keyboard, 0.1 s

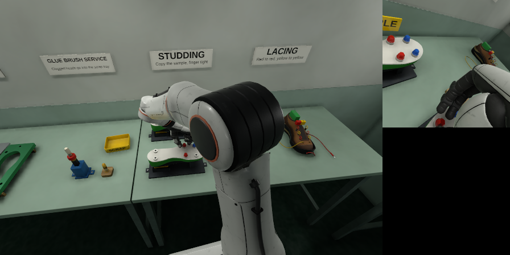R -34 613 581, 0 100 -1, 82 0 57, 22, tips 22 45 177, 34 88 178, 9 88 178, -14 57 94, -30 56 84. Base. Camera 761, 0 67 75, 100 0 0

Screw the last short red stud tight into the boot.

> q10
